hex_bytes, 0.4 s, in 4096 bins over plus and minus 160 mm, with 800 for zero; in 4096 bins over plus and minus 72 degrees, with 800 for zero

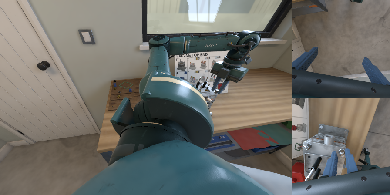R 349 278 395, 0 100 1, 55 1 -84, 19. L -459 231 -36, 0 100 0, -22 0 -98, 110. Base. Head -77 40. Camera 455, 0 64 77, 100 0 0

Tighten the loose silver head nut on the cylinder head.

8008008008017FB4BFD2A800800800800800800000800800800800800
